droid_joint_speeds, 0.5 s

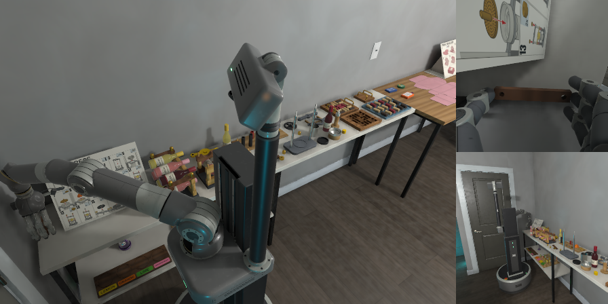R joints 46 70 -5 39 -18 84 -164, 576 -557 884, 0 1 -100, -1 100 1, 132, tips 0 -77 176, 30 71 179, 0 78 177, -30 72 179. Torso joints 777. Base. Camera 273 565 1906, -39 -68 -62, -86 50 -1

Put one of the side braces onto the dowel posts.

[-0.01, -0.19, -0.04, -0.13, -0.14, 0.41, -0.17, 0.23, 0.000, 0.000, 0.000, 0.000, 0.000, 0.000, 0.000, 0.002, -0.001, 0.000, 0.001, 0.000, 0.000, 0.000, 0.000, 0.000]
